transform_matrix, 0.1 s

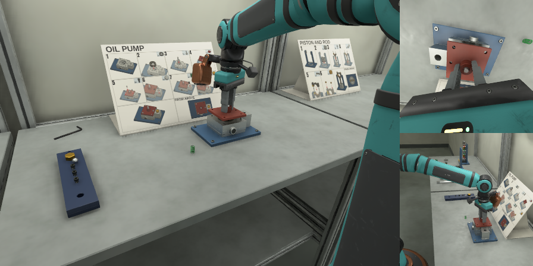R 553 -335 92, 0 0 -100, -7 100 0, 26. Camera 120 297 375, 59 -67 -45, -74 -67 3
matrix: -0.998 -0.070 0.002 0.553 -0.070 0.998 -0.003 -0.335 -0.001 -0.003 -1.000 0.092; gripper: 0.026

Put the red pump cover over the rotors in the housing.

matrix: -0.998 -0.070 0.003 0.552 -0.070 0.998 -0.001 -0.335 -0.003 -0.002 -1.000 0.087; gripper: 0.000
